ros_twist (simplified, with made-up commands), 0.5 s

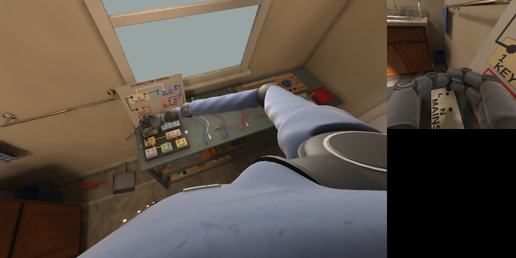R 715 142 936, 23 88 -41, 97 -26 0, 0, tips 0 -15 162, 15 0 158, -15 8 162. Base. Head -19 58. Camera 122 -29 1733, 49 -17 -85, -33 -94 0

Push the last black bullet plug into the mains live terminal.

twist: {linear: {x: -0.001, y: 0.001, z: -0.024}, angular: {x: 0.01, y: 0.00, z: 0.00}}
gripper: {position: 0.000}
thumb: {thumb_x: 0.000, thumb_y: 0.014, thumb_z: -0.010}
index: {index_x: 0.000, index_y: -0.011, index_z: -0.006}
middle: {middle_x: 0.000, middle_y: -0.010, middle_z: -0.007}
cmd_vel: {linear: {x: 0.000, y: 0.000}, angular: {z: 0.000}}
head: {pan: 0.00, tilt: 0.00}
